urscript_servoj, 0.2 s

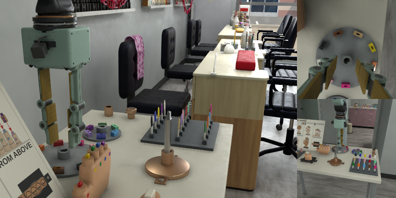R joints 5 49 87 0 44 -90, 900 -74 914, -1 0 -100, 100 -9 -1, 47. Torso joints 146. Camera 515 586 1215, 26 -93 -28, -96 -27 2
servoj([0.0842, 0.8622, 1.5220, -0.0012, 0.7714, -1.5661])
rq_move(187)
set_torso([0.146])

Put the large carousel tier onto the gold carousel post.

servoj([0.0850, 0.8589, 1.5355, 0.0011, 0.7467, -1.5735])
rq_move(186)
